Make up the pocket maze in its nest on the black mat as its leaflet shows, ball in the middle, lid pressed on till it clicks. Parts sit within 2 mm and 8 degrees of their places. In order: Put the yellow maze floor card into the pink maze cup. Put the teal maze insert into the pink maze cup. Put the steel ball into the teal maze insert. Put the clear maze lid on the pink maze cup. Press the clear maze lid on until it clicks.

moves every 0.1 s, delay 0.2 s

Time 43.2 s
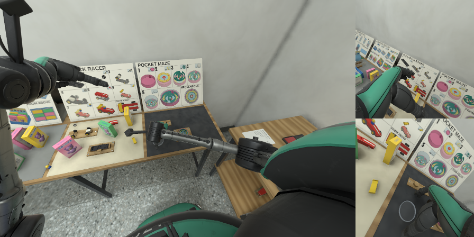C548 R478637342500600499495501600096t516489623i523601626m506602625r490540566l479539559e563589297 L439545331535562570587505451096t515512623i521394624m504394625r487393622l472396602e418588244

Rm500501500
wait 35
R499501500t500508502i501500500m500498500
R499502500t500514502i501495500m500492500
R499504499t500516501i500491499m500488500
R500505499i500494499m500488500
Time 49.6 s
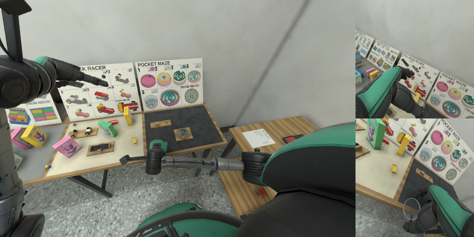C548 R479642319498600505494495600069t515505625i523589626m506589625r490540566l479539559e567594289 L439545331535562570587505451096t515512623i521394624m504394625r487393622l472396602e418588245

R500501499506500501500
R500501499
hold
hold
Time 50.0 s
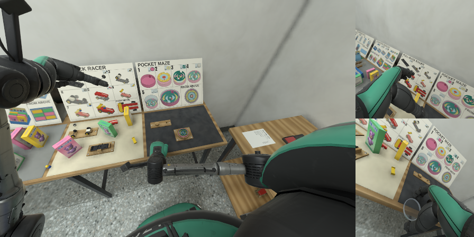C548 R479643320496599516494484599069t515505625i523589626m506589625r490540566l479539559e568595287 L439545331535562570587505451096t515512623i521394624m504394625r487393622l472396602e418588245

R500500501
R500500502
R500500502
hold
hold
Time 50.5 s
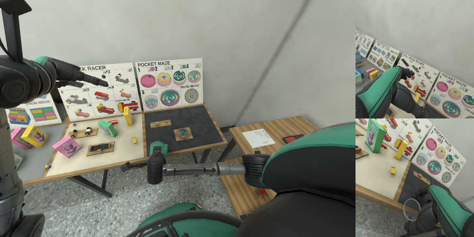C548 R479643320497599516494484599069t515505625i523589626m506589625r490540566l479539559e568595287 L439545331535562570587505451096t515512623i521394624m504394625r487393622l472396602e418588245

R500500500
hold
R500500500
Rt500501500i500498500m500497500
Rt500504500i500496500m500495500
Rm500495500
Rt500504500i500496500m500495500
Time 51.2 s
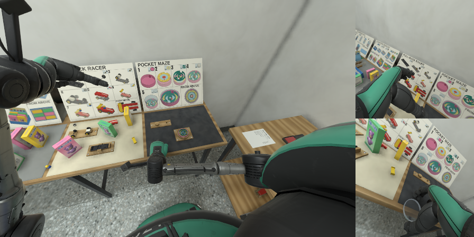C548 R479643320497599516494484599067t515505625i523587626m506587625r490540566l479539559e568595287 L439545331535562570587505451096t515512623i521394624m504394625r487393622l472396602e418588245

Rt500504500i500496500m500495500
Ri500496500m500495500
Rt500499500i500495500m501500500
Ri500495500
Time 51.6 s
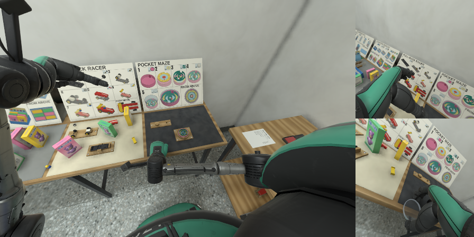C548 R479643320497599516494484599057t515510625i523582626m506581625r490540566l479539559e568595287 L439545331535562570587505451096t515512623i521394624m504394625r487393622l472396602e418588245

Ri500495500
Rt500504500i500500499m500498500r500500499
Rr500501498l500501498
hold
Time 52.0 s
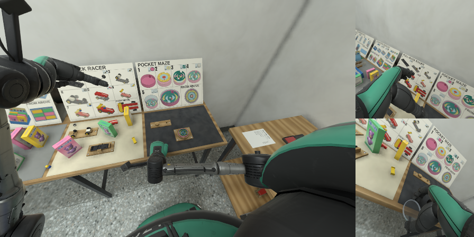C548 R479643320497599516494484599057t515507625i524578626m507581625r490540566l479539559e568595287 L439545331535562570587505451096t515512623i521394624m504394625r487393622l472396602e418588245

Rr500501498
Ri500498501r500500498l501500499
hold
Ri500498500
R500498500
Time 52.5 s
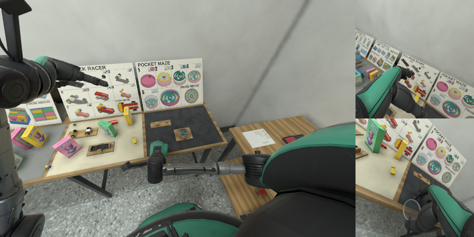C548 R479643320497599516494484599056t515509625i524580625m507581625r490541563l479540557e568595287 L439545331535562570587505451096t515512623i521394624m504394625r487393622l472396602e418588245

R501496501
R504490504499500500500
R509486509498500500500e509493508
R518484518497500499500e516488511
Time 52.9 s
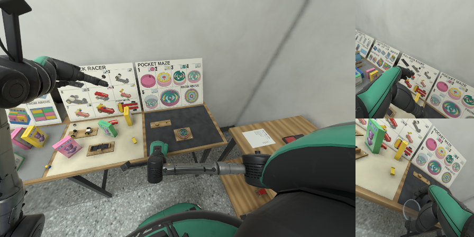C548 R479643320497599516494484599056t515509625i524579625m507580625r490541563l479540557e568595287 L439545331535562570587505451096t515512623i521394624m504394625r487393622l472396602e418588245

R526485526496500499500e523484512
R532487532495500499500e528481511
R536490536495500498500e530479510
R538493537495500498500e529478508
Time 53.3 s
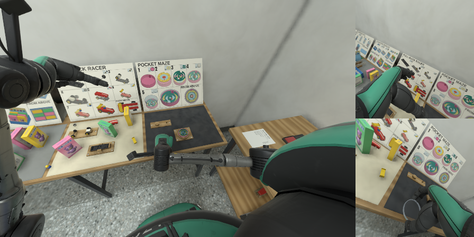C548 R486637327497599512494488599056t515509625i524579625m507580625r490541563l479540557e575590291 L439545331535562570587505451096t515512623i521394624m504394625r487393622l472396602e418588245

R538496537495500498500e527477507
R536499535495500499500
R532500532495500499500
R525504525496500499500
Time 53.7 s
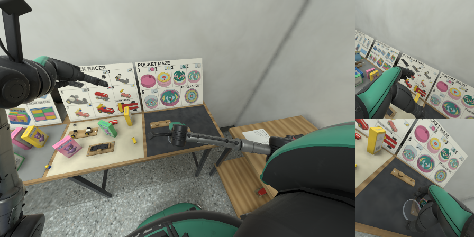C548 R501634342500600504494496600056t515509625i524579625m507580625r490541563l479540557e586581295 L439545331535562570587505451096t515512623i521394624m504394625r487393622l472396602e418588245

R517507517
R508506508499500500500
R503502503
hold
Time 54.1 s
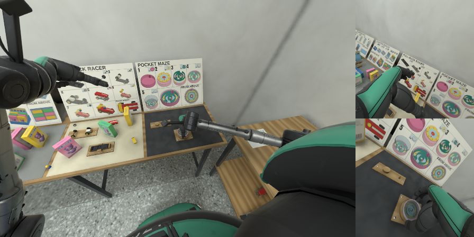C548 R512635353501600499494501600056t515509625i524579625m507580625r490541563l479540557e592576296 L439545331535562570587505451096t515512623i521394624m504394625r487393622l472396602e418588244

hold
R498502500501500496500
R497504500501500494500
R497505500501500495500t501503500m500498499
